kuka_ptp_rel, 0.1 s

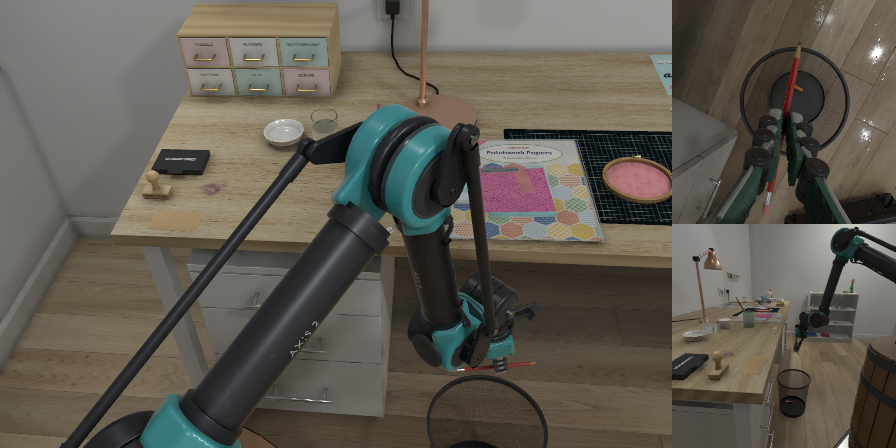R joints -4 61 166 0 74 36, 864 3 530, 28 2 -96, -51 -84 -17, 6. Camera 200 -436 1603, 42 60 -67, 78 -62 -6

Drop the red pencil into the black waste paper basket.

PTP_REL {A1 0.11, A2 0.24, A3 0.02, A4 0.03, A5 0.00, A6 -0.11}
GRIP(5.0)
